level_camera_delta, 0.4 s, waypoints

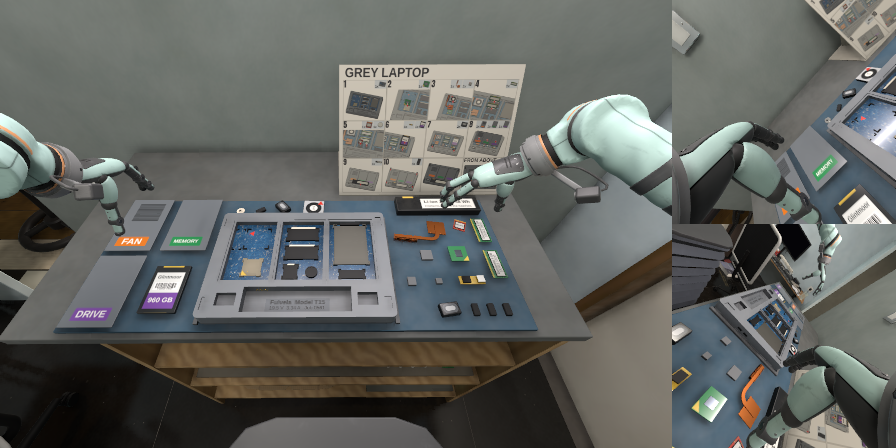R 254 385 369, -5 99 12, -99 -6 11, 81, tips 13 -10 103, 20 89 104, 6 90 105. L -333 341 322, 0 100 0, 0 0 -100, 81, tips 13 10 103, 18 -89 104, 3 -90 105. Base. Head 0 43. Camera 527, 0 77 64, 100 0 0

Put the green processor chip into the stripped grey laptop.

R507521475487487494500t500500500i500500500 L500500500 B500500500
